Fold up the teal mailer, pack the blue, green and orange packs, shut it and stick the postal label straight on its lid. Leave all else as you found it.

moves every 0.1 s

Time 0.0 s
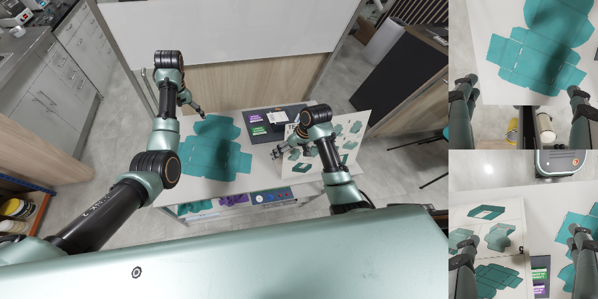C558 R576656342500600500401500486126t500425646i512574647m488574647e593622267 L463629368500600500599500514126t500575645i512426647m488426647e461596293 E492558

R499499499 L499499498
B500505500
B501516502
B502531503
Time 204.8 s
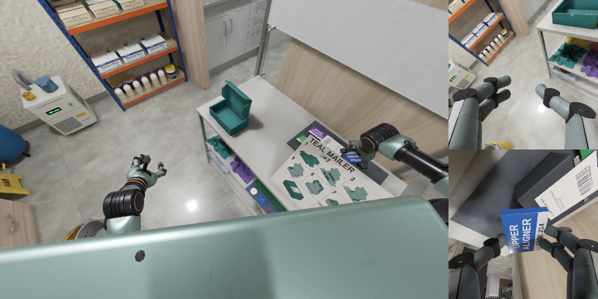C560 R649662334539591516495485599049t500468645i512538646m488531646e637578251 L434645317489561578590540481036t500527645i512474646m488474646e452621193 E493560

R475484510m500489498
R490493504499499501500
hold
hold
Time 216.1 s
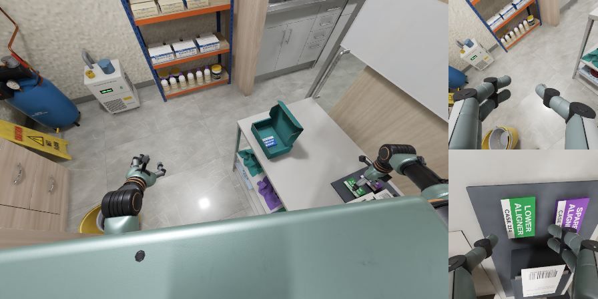C560 R664686309514598483591494541074t500454645i512545646m488545647e631591252 L433645317490561578590540480036t500527645i512474646m488474646e448621193 E493560

R499533500497500508500
R498525499
R499515499500499501500
R500506499
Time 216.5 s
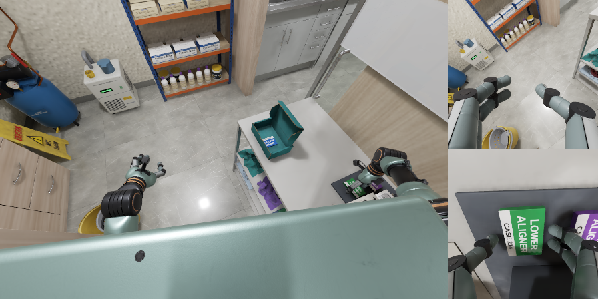C560 R664696309508598481591500541073t500454645i512544646m488545647e623601259 L433645317490561578590540480036t500527645i512474646m488474646e449621193 E493560

hold
hold
Rt500507501i500493501m500493500
Rt500513501i500488501m500488500
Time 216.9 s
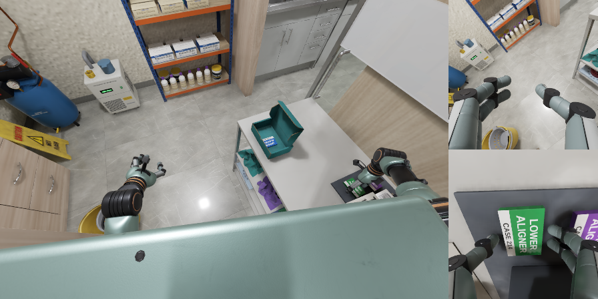C560 R664696309509598482591500541072t500455645i512544646m488544647e623601260 L434645317490561578590540480036t500527645i512474646m488474646e449621194 E493560

Rt500512500i500488500m500488500
Rt500506500i500488500m500495500
Ri500498500
Rt500512497i500493499m500490498
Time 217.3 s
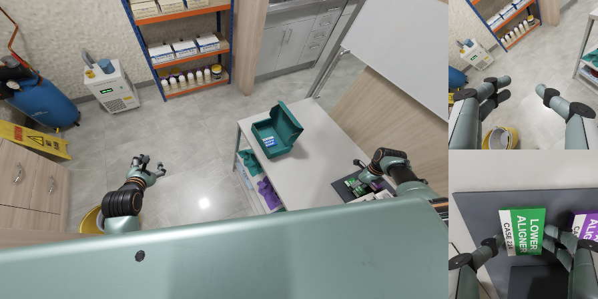C560 R665696310509598482591499541057t500464646i512539647m488536647e623601260 L434645317490561578590540480036t500527645i512474646m488474646e449621193 E493560

Rt500522494i500486498m500483496
Rt500525492i500481497m500479495
Rt500523493m500478495
Rt500524493i500482497m500476495
hold
Rt500523494
hold
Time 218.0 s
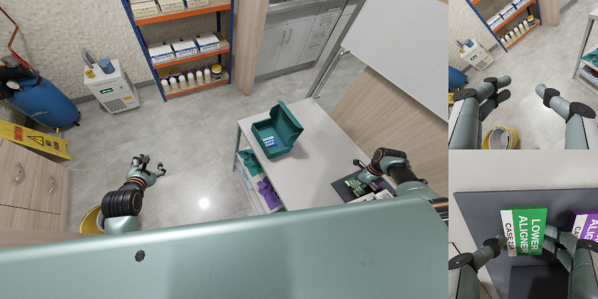C560 R664696309509598482591500541051t500468645i512537646m488535646e623601260 L434645317490561578590540480036t500527645i512474646m488474646e449621193 E493560

R498496498
R499485498500500500500t500522494i500484497m500478495
R500474498501500496500t500521494
R497468497503501491500t500519495m500486497
